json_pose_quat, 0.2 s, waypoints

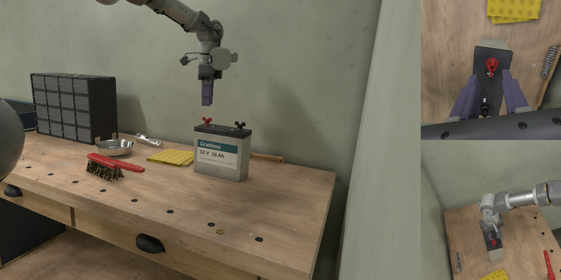R 681 -224 252, 0 0 -100, 95 30 0, 34. Camera -187 -679 375, 86 43 -26, 46 -89 4
{"arm": {"position": [0.681, -0.224, 0.252], "rotation": [0.001, -0.591, -0.806, 0.000], "gripper": 0.034}}

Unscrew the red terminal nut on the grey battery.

{"arm": {"position": [0.683, -0.225, 0.211], "rotation": [0.000, -0.590, -0.808, 0.000]}}
